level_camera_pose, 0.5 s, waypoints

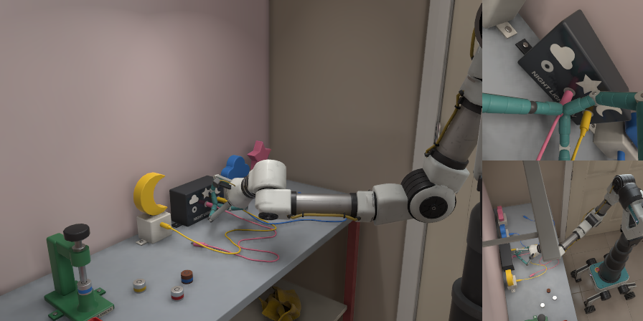R -100 484 1132, -57 53 63, 50 -38 78, 2, tips 0 -5 166, 5 3 165, -7 7 169. Base. Camera 520, -1 29 96, 100 2 0
R475621533443553563550462578002t500500500i500500500m500500500 B500500500

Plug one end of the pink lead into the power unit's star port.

R472621536443553563550462578000t500506498i499498499m509492494
